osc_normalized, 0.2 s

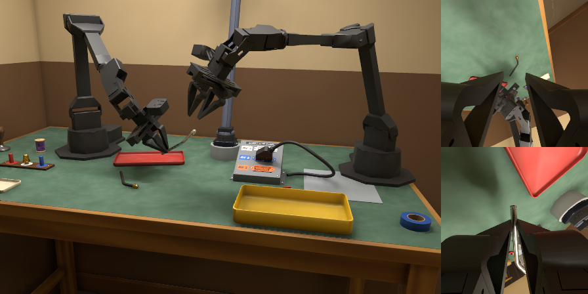R 191 -143 70, -25 56 -79, -89 18 41, 7. L 340 -12 213, 1 -54 -84, 78 -52 34, 30. Camera 1218 225 384, -94 -19 -27, -20 98 2

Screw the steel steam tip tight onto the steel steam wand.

[-0.174, -0.136, -0.036, -0.174, -0.072, 0.221, 1.00, 0.011, 0.077, 0.054, 0.000, 0.000, 0.021, 0.09]
